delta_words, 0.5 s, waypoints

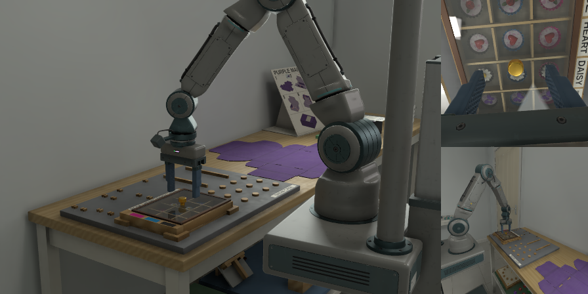R -94 484 1441, 0 100 0, -82 0 57, 70. Base. Camera 1374, 0 25 97, 100 0 0

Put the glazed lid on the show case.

R right 24 up 75 away 35 tipaway 0 open 10 B500500500
